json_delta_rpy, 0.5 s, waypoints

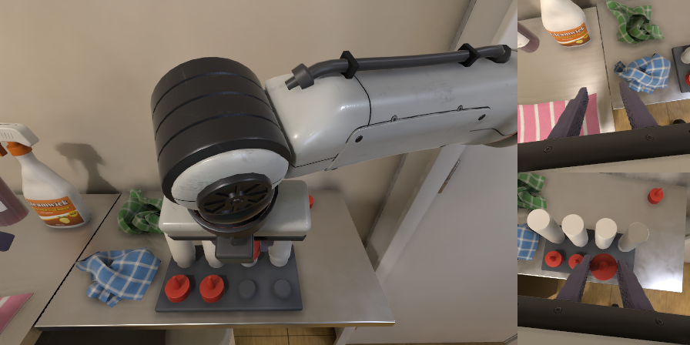R 376 20 1084, 43 0 -90, 0 -100 0, 44. L 372 408 1090, 42 0 -91, 0 -100 0, 55. Base. Head 0 37. Camera 157 0 1379, 80 0 -60, 0 -100 0

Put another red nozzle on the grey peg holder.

{"right": {"position": {"x": 4.6, "y": 2.3, "z": -92.3}, "rotation": {"roll": -0.1, "pitch": 0.3, "yaw": -0.1}, "grip": 0.32}, "left": {"position": {"x": 0.1, "y": -0.1, "z": -0.1}}, "base": {"forward": -0.2, "left": 0.0, "turn_left": 0.0}}
